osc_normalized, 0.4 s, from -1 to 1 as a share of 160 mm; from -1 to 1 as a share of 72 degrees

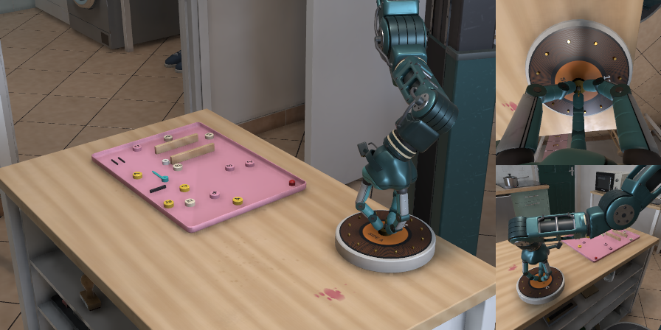R 201 458 50, 1 0 -100, -97 25 0, 13, tips 0 -14 149, 15 9 150, -12 7 150. Base. Camera 684 1746 860, -15 -88 -45, -98 18 -2

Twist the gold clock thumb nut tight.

[0.000, 0.000, 0.000, 0.000, 0.000, 0.000, 0.50, 0.000, -0.088, 0.029, 0.088, 0.049, 0.042, -0.090, 0.053, 0.034, 0.000, 0.000, 0.000]
